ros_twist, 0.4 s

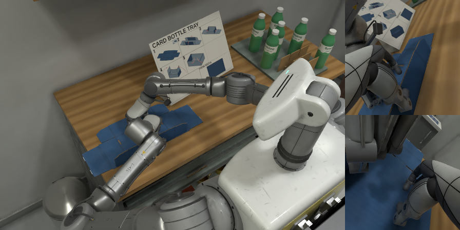R 684 41 3, 0 1 -100, -8 100 1, 17, tips 16 27 119, 18 74 120, 7 47 79, -11 44 70. L 573 20 62, 8 -10 -99, -64 75 -12, 22, tips 16 -25 121, 17 -79 123, 7 -47 80, -11 -43 71. Base. Camera -124 428 1115, 54 -38 -75, -56 -83 1

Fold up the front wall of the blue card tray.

right_twist: {linear: {x: 0.000, y: 0.000, z: 0.000}, angular: {x: 0.00, y: 0.00, z: 0.00}}
right_gripper: {position: 0.024}
right_thumb: {thumb_x: 0.000, thumb_y: 0.000, thumb_z: 0.000}
right_index: {index_x: 0.000, index_y: 0.000, index_z: 0.000}
right_middle: {middle_x: 0.000, middle_y: 0.000, middle_z: 0.000}
right_ring: {ring_x: 0.000, ring_y: 0.000, ring_z: 0.000}
left_twist: {linear: {x: -0.099, y: 0.003, z: 0.034}, angular: {x: 0.01, y: -0.01, z: -0.01}}
left_gripper: {position: 0.020}
left_thumb: {thumb_x: 0.001, thumb_y: 0.003, thumb_z: 0.001}
left_index: {index_x: 0.000, index_y: 0.000, index_z: 0.000}
left_middle: {middle_x: 0.000, middle_y: 0.000, middle_z: 0.000}
left_ring: {ring_x: 0.000, ring_y: 0.000, ring_z: 0.000}
cmd_vel: {linear: {x: 0.000, y: 0.000}, angular: {z: 0.000}}
